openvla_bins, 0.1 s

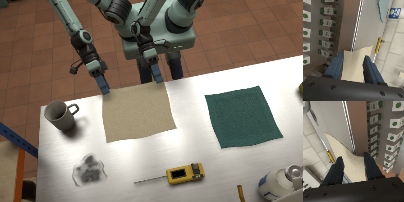R -181 -40 985, 43 90 7, -5 -5 100, 48. L 30 -83 995, 34 94 -2, 4 -3 -100, 48. Camera 820, -7 -51 -86

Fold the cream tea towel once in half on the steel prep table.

128 127 127 128 128 128 130 128 127 128 128 128 128 130
